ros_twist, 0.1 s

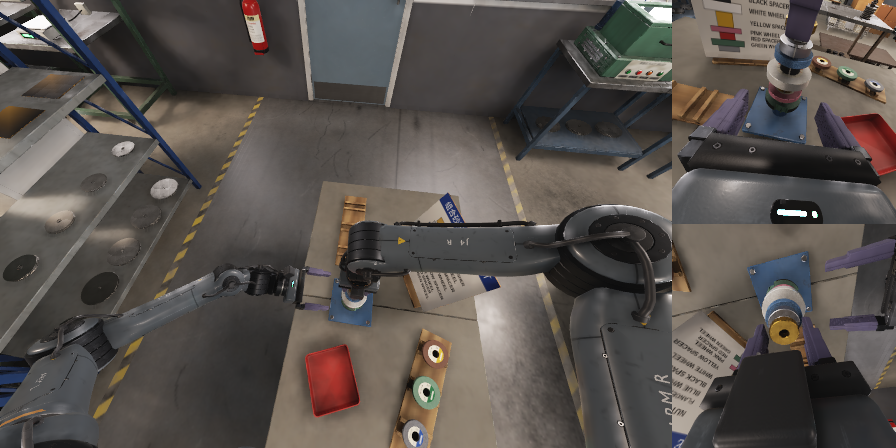R 385 -15 211, 0 0 -100, -2 100 0, 50. L 377 76 139, 12 -93 -34, -99 -13 0, 94. Base. Camera 225 12 857, 48 9 -87, 19 -98 0

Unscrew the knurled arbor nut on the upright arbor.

right_twist: {linear: {x: -0.004, y: 0.002, z: 0.001}, angular: {x: -0.01, y: 0.00, z: -2.25}}
right_gripper: {position: 0.050}
left_twist: {linear: {x: 0.000, y: 0.000, z: 0.000}, angular: {x: 0.00, y: 0.00, z: 0.00}}
left_gripper: {position: 0.094}
cmd_vel: {linear: {x: 0.000, y: 0.000}, angular: {z: 0.00}}
